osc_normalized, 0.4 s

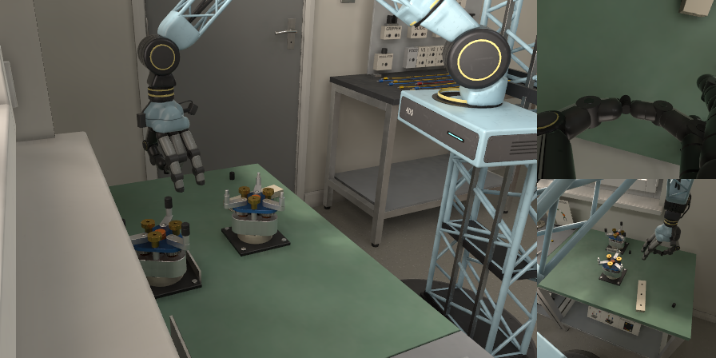R 785 -104 109, 0 1 -100, -54 84 1, 7, tips 0 -17 157, 30 94 176, 0 14 158, -30 95 176. Base. Camera 792 1020 562, -21 -89 -40, -98 22 2

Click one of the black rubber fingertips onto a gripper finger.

[-0.365, 0.358, 0.232, 0.013, 0.007, 0.013, 1.00, 0.000, 0.000, 0.000, 0.000, 0.000, 0.000, 0.000, 0.000, 0.000, 0.000, 0.000, 0.000, 0.000, 0.000, 0.000]
